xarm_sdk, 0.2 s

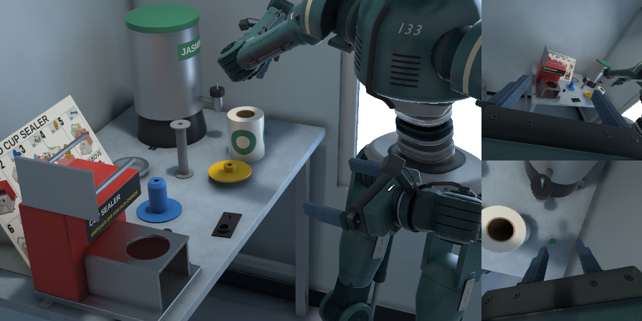R -96 -705 224, 10 -40 -91, -41 -85 33, 48. L 498 270 488, 18 -97 -14, -96 -21 19, 110. Base. Camera 1223 1045 1114, -51 -72 -48, -80 59 -3
right.set_servo_cartesian([-96.0, -704.8, 223.7, 160.4, -14.2, -20.8])
right.set_gripper_position(373)
left.set_servo_cartesian([498.2, 270.0, 488.0, 127.5, -76.4, -26.1])
left.set_gripper_position(850)
base.move(0.0, 0.0, 0.0)

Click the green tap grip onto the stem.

right.set_servo_cartesian([-105.1, -702.3, 175.3, 161.8, -22.8, -37.8])
left.set_servo_cartesian([498.1, 269.7, 488.1, 127.6, -76.4, -26.2])
base.move(-0.2, -0.1, 0.0)
